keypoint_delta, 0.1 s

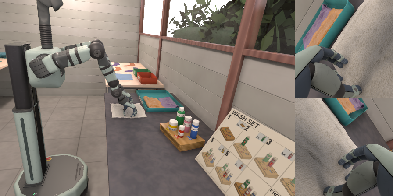R -78 563 1169, 1 100 2, 96 -2 28, 48, tips 13 3 104, 18 62 106, 3 67 106, -11 44 102. L -123 563 1357, 0 100 0, -99 0 -15, 50, tips 12 -10 105, 18 -71 106, 4 -73 105, -10 -47 102. Base. Camera 578, 3 34 94, 100 -8 0

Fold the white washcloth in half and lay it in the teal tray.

R499505499543499513451501486t503542490i499478493m501488496r500514500 L500505500512499501482500497t500497500i500504500m500502500r500505500 B500500500
